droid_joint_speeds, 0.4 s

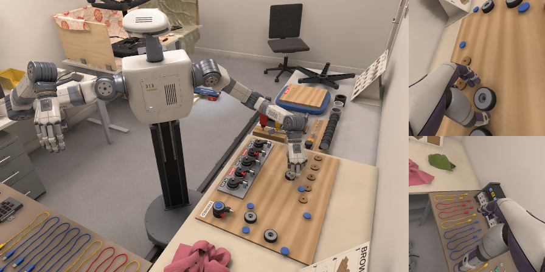R joints 26 86 18 130 91 -98 39, 379 -364 416, 0 0 -100, 100 0 0, 96, tips 15 -12 123, 21 106 124, 4 106 125, -13 107 122, -28 104 102. L joints -23 45 29 103 66 -64 -26, 404 506 43, 0 0 -100, -97 23 0, 59, tips 15 -10 124, 23 -83 125, 6 -84 125, -10 -40 66, -21 -39 59. Torso joints 730. Base. Camera 1268 -71 959, -80 17 -58, 25 97 -5

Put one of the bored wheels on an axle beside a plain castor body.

[0.00, 0.00, 0.00, 0.00, 0.00, 0.00, 0.00, 0.00, 0.000, 0.000, 0.000, 0.000, 0.000, 0.000, 0.000, 0.000, 0.000, 0.000, 0.000, 0.000, 0.000, 0.000, 0.000, 0.02, -0.03, -0.05, -0.06, -0.02, 0.06, -0.05, 0.53, 0.000, -0.017, 0.000, 0.000, 0.015, 0.000, 0.000, 0.016, 0.000, 0.000, 0.000, 0.000, 0.000, 0.000, 0.000, 0.000, 0.000, 0.000, 0.000]
